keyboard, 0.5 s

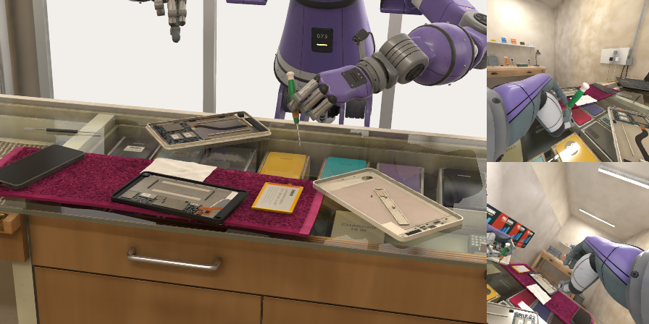R -117 343 1439, 13 68 -72, 10 -74 -67, 35, tips 15 21 124, 24 72 125, 6 72 125, -10 41 66. L 96 457 1291, -72 69 8, 43 36 83, 0, tips 18 -38 106, 19 -59 108, 6 -45 63, -10 -43 55. Camera 538, 1 39 92, 100 -2 0

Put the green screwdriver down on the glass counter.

R> a38 f9 w33 k9 l1 L> a4 f7 s6 k9 e8 l5
